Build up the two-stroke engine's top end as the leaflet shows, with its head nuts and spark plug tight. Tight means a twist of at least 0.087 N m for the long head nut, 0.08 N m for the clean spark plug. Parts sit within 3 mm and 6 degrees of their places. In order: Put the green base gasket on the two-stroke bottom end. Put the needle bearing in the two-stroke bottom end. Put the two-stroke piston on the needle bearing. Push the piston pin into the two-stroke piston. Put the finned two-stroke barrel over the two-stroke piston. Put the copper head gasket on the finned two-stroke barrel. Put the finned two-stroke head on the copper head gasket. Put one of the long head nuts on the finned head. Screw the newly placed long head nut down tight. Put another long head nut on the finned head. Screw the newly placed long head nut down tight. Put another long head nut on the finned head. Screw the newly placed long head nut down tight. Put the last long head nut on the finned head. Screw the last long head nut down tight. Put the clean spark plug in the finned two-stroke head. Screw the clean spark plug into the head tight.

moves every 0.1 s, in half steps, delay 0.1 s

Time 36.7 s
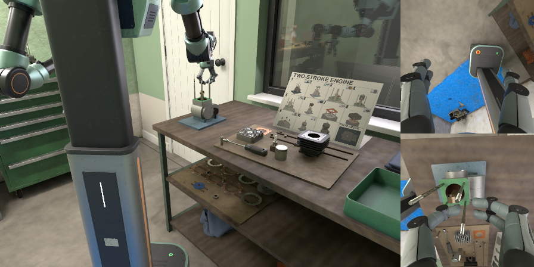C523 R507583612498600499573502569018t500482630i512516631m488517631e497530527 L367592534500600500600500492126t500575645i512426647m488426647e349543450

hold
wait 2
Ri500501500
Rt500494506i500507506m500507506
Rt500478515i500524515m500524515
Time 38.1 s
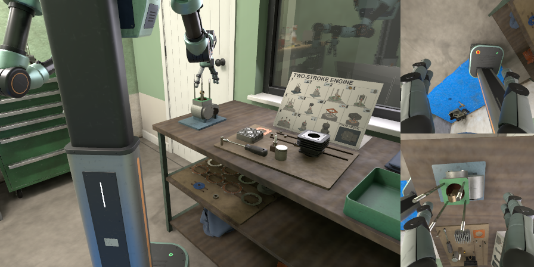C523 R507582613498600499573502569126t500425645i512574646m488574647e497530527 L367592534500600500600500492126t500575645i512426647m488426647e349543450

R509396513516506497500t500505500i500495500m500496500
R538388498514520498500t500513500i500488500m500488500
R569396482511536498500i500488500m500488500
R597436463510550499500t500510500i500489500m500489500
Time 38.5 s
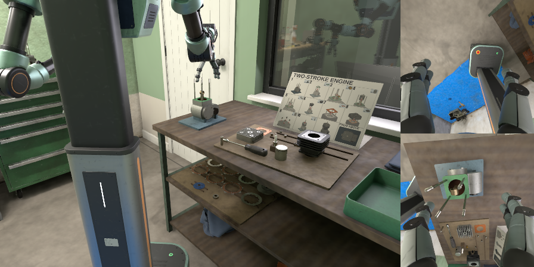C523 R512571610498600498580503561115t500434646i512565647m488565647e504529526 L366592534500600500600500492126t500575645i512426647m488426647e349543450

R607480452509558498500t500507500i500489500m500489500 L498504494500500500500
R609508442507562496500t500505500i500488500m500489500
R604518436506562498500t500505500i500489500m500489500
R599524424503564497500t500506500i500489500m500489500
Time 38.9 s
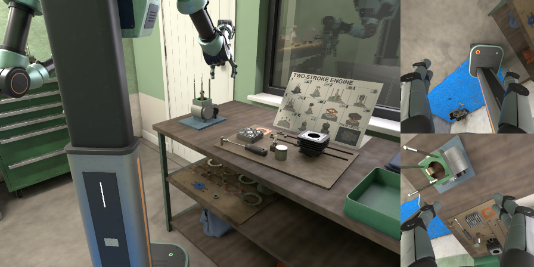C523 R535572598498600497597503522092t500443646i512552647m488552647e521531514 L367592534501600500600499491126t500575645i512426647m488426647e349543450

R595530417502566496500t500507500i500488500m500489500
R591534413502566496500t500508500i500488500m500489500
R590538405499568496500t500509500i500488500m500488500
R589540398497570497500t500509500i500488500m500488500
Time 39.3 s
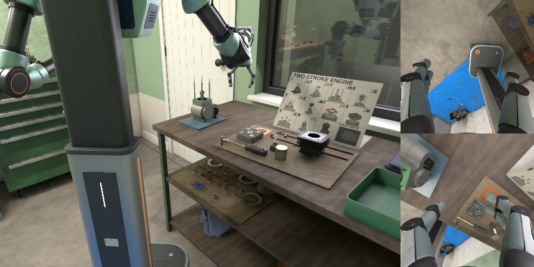C523 R552580583498600497598501481074t500450646i512540647m488541647e533531501 L367592534501600500600499491126t500575645i512426647m488426647e349543450

R584542395499568496500t500509500i500488500m500488500
R577542388498568494500t500509500i500489500m500488500
R570540383498570494500t500512500i500494500m500494500
R566540378498572494500t500512500i500496500m500495500
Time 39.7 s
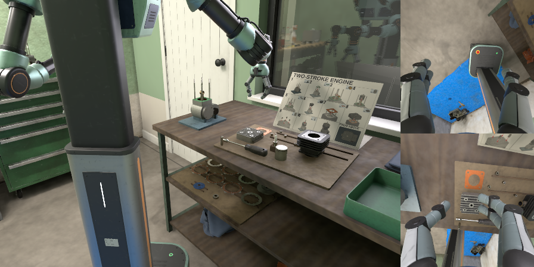C523 R571589560498600494574497433046t500462646i512525647m488525647e549522478 L367592534501600500600499491126t500575645i512426647m488426647e349543450

R562540374496572493500t500513500
R552540375493568492500t500504499i500496499m500495499
R546540370491570492500t500512496i500489497m500489497
R537540369488570495500t500503500i500501500m500501500
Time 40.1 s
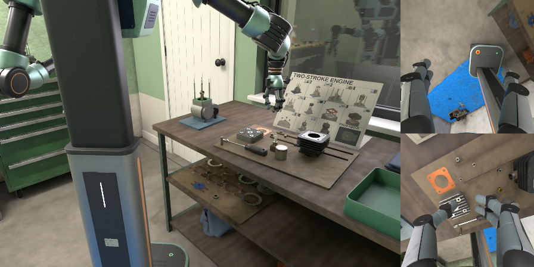C523 R582599536498599490531491406030t500474645i512521646m488520647e556510464 L367592534501600500600499491126t500575645i512426647m488426647e349543450

R530540373488564495500i500503501m500503501
R520542389492548497500
R510546409497530497500
R503552442506514495500m500501500
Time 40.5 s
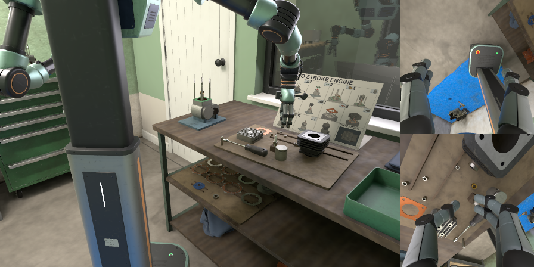C523 R588608513495598484491483402027t500477646i512521647m488521647e557506458 L367592534501600500600499491126t500575645i512426647m488426647e349543450

R498556467512504492500
R497542487512498492500
R498526494509498495500
R498510494505500496500
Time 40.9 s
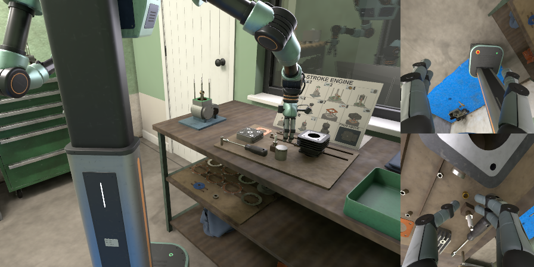C523 R588618508497599489487489401028t500477646i512522647m488522647e554512455 L367592534501600500600499491126t500575645i512426647m488426647e349543450

hold
hold
R501496492
hold
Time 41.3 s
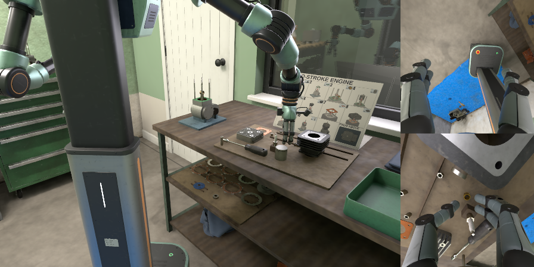C523 R588620508498600491487491401028t500477646i512522647m488522647e553513455 L367592534501600500600499491126t500575645i512426647m488426647e349543450

hold
hold
R499514493503500497500
R499530493
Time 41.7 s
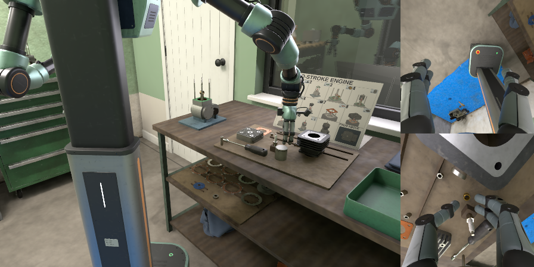C523 R588621508499600491487491401028t500477646i512522647m488522647e552514455 L367592534501600500600499491126t500575645i512426647m488426647e349543450

R498534494
R498526494
R498516494
R499510493
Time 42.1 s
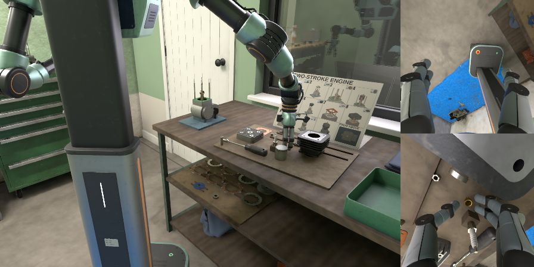C523 R588628508499600492487492401028t500477646i512522647m488522647e548521457 L367592534501600500600499491126t500575645i512426647m488426647e349543450

R499504493
hold
hold
Rt500506500i500495500m500494500
hold
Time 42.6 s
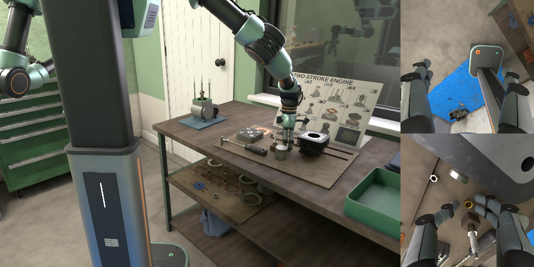C523 R588629508499600492487492401028t500477646i512522647m488522647e548521458 L367592534501600500600499491126t500575645i512426647m488426647e349543450

Rt500506500i500495500
Rt500506500i500494500m500494500
Rt500506500i500495500m500494500
Rt500506500i500494500m500494500
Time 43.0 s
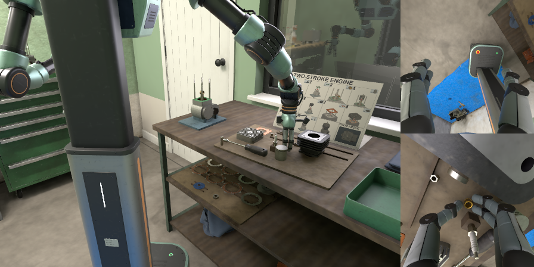C523 R588629508499600492487492401013t500485646i512515647m488514647e548521458 L367592534501600500600499491126t500575645i512426647m488426647e349543450

Rt500506500i500494500m500494500
Rt500500499i500494499m500499499
Rt500504498i500498499m500496498
Rt500508496i500496498m500494497
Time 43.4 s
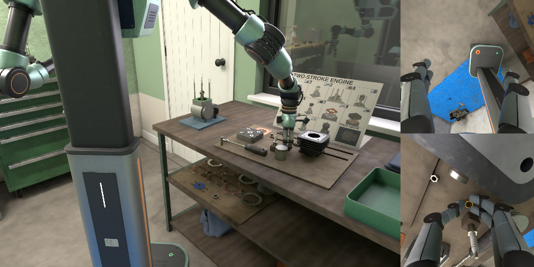C523 R588628508499600492487492401008t500487646i512511647m488512647e548521458 L367592534501600500600499491126t500575645i512426647m488426647e349543450

Rt500507498i500499499m500496499
Ri500498499
Rt500505498
Rm500495498
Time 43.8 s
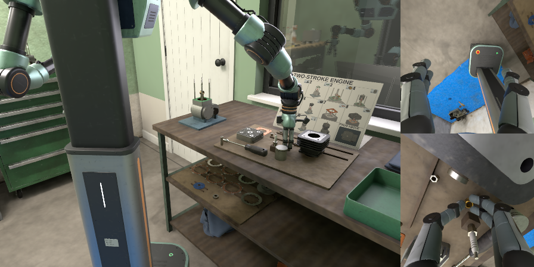C523 R588629508499600492487492401007t500489646i512512647m488512647e548521458 L367592534501600500600499491126t500575645i512426647m488426647e349543450

hold
R500492494
R500482494
R499466493497498500500
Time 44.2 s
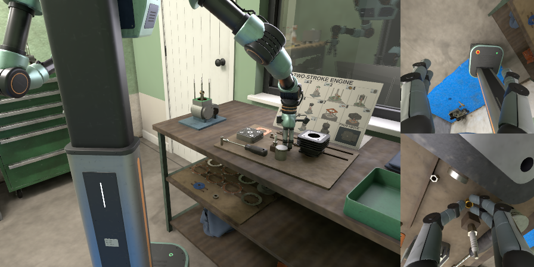C523 R588628508499600492487492401007t500488646i512512647m488512647e549520457 L367592534501600500600499491126t500575645i512426647m488426647e349543450

R499450493496500501500
R499430496491500505500
R500406500488498511500i500496498m500495498
R492406521497492518500
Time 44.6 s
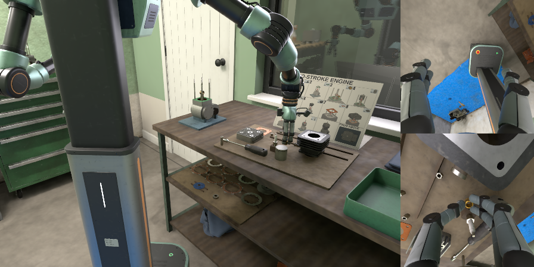C523 R588619509497599488487488402007t500488646i512512647m488512647e553513456 L367592534501600500600499491126t500575645i512426647m488426647e349543450

R482428553518486524500t500506498i500496498m500494498
R469452574538480528500
R462464584549478529500
R458468582555478526500
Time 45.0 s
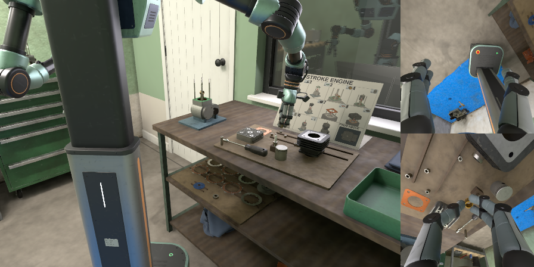C523 R583604523479598500500500400006t500488646i512511646m488512647e559503460 L367592534501600500600499491126t500575645i512426647m488426647e349543450

R452470582555480524500
R445472580554480519500
R439474580553480518500
R435474578553480515500
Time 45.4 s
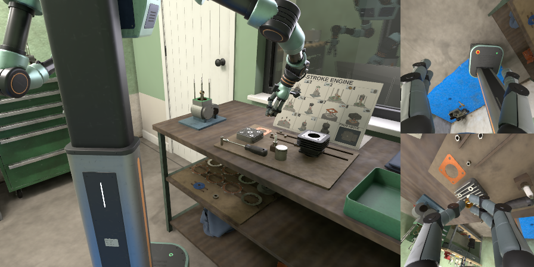C523 R573599543461587531512538408006t500488646i512511646m488512647e557508461 L367592534501600500600499491126t500575645i512426647m488426647e349543450

R434476573550482515500
R430476569550484515500
R424476569552486513500
R421478564552488513500
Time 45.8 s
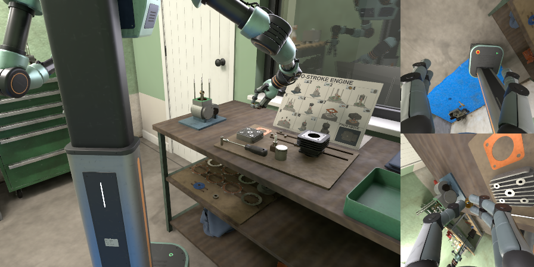C523 R558594562446566552516569430006t500488646i512511646m488512647e551519465 L367592534501600500600499491126t500575645i512426647m488426647e349543450

R418478558549490510500
R413480555547490512500
R408480553546492510500
R409480550545494509500
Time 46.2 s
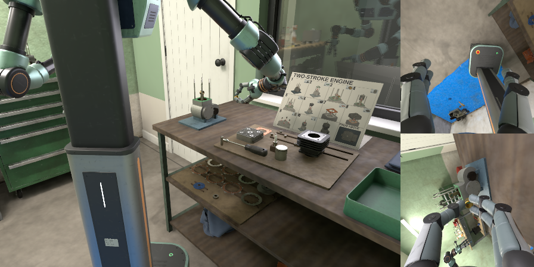C523 R540589576436539566513590459006t500488646i512511646m488512647e541531469 L367592534501600500600499491126t500575645i512426647m488426647e349543450

R413480544541496507500
R420484536535498507500
R433488527528500505500
R449490518521500503500
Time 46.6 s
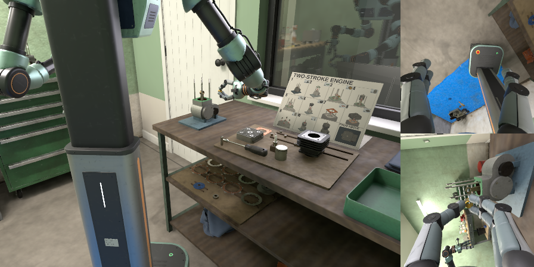C523 R522585586432516572508599485006t500488646i512511646m488512647e531539474 L367592534501600500600499491126t500575645i512426647m488426647e349543450

R468492509514500501500
R486496502508500501500
R496498498
hold
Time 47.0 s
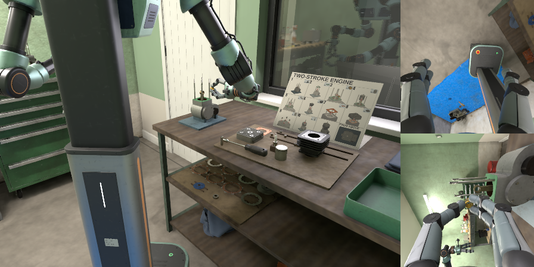C523 R515584589431508572506600495006t500488646i512511646m488512647e527541476 L367592534501600500600499491126t500575645i512426647m488426647e349543450

hold
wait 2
R499500493
hold
hold
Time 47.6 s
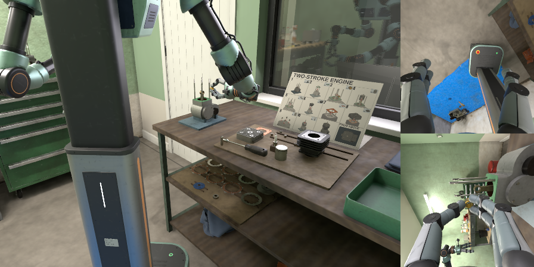C523 R515584589431508572506600494006t500488646i512511646m488512647e527541476 L367592534501600500600499491126t500575645i512426647m488426647e349543450

R500500494
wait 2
R500504494 L496510495
R500516494e488520556 L496524495e516542552
R500532494e488538553 L496538495e515560553
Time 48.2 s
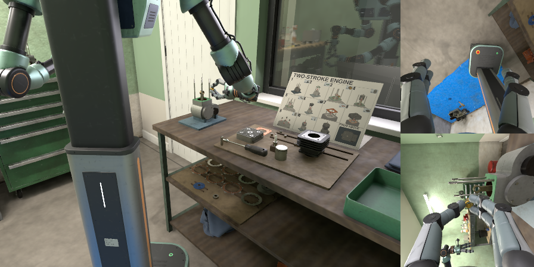C523 R515586589431508572506600495006t500488646i512511646m488512647e527542476 L367594534501600500600499491126t500575645i512426647m488426647e350545450

R500540494e488546553 L493544495e513570552
R500534494e488540553 L495540497e515562553
R500520494e488526553 L495526497e516548552
hold
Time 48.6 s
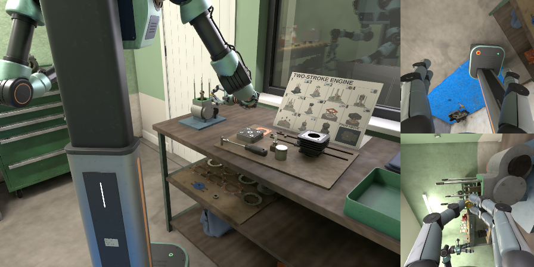C523 R516593589431508572506600494006t500488646i512511646m488512647e527550476 L367601534501600500600499491126t500575645i512426647m488426647e349552450

hold
Rt500507497i500497499 L495506494
hold
hold
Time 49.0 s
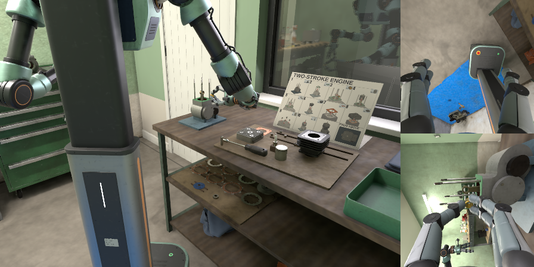C523 R516593589431508572506600494006t500489646i512511646m488512647e527550476 L367601534501600500600499491126t500575645i512426647m488426647e349552450

R494500502
R485500513500502500500
R479500521
R476500524
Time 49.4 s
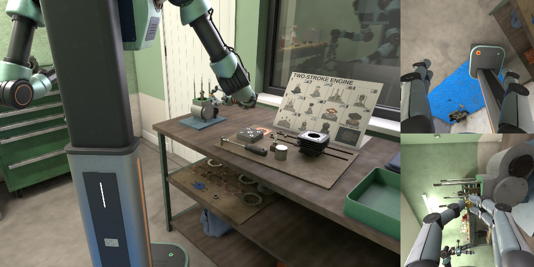C523 R513593592432508572506600494006t500489646i512511646m488512647e525551479 L367601534501600500600499491126t500575645i512426647m488426647e349552450

R480498517
R485498510
hold
R497498497
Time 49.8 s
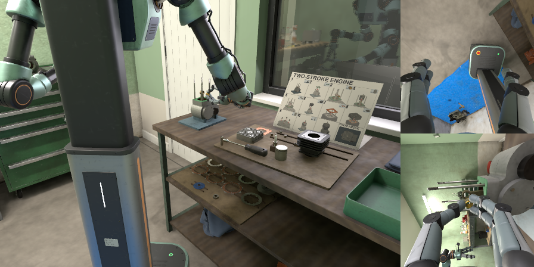C523 R510593596432508572506600494006t500489646i512511646m488512647e523552481 L367601534501600500600499491126t500575645i512426647m488426647e349552450

hold
hold
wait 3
R491498505
R483498514
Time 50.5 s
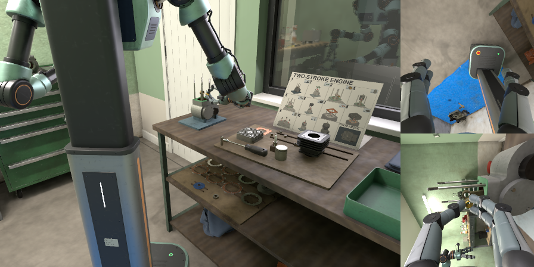C523 R509593596432508572506600494006t500489646i512511646m488512647e523552482 L367601534501600500600499491126t500575645i512426647m488426647e349552450

R480498517499502498500
R485498513
hold
hold
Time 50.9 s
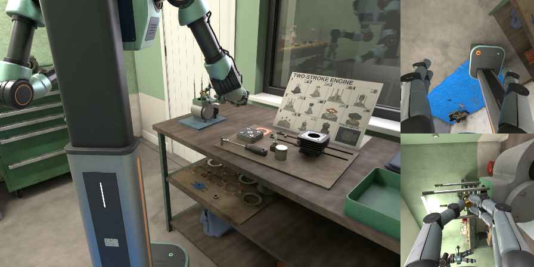C523 R506593600432509573506600493006t500489646i512511646m488512647e521552484 L367601534501600500600499491126t500575645i512426647m488426647e349552450

hold
hold
R499498496
R499498498
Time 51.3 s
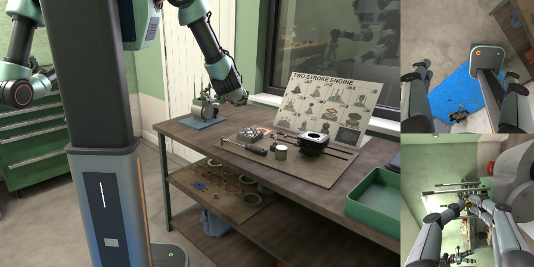C523 R506593600432509573506600493006t500489646i512511646m488512647e521553484 L367601534501600500600499491126t500575645i512426647m488426647e349552450

R496500501
R494500502
R493498501
R496498501
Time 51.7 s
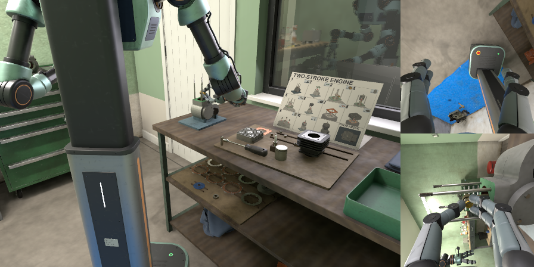C523 R505593601432509573506600493006t500489646i512511646m488512647e520553485 L367601534501600500600499491126t500575645i512426647m488426647e349552450

R496498501
hold
R500498494 L497500497
hold
